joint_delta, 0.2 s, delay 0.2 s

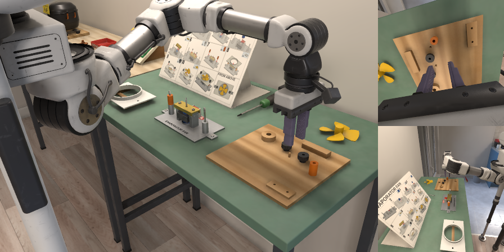R joints -27 108 88 108 73 86 6, 651 -228 77, 0 0 -100, -100 -6 0, 32. Torso joints 584. Base. Camera 96 -648 483, 48 73 -48, 82 -57 -6

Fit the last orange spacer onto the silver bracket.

R591484535432518490482500
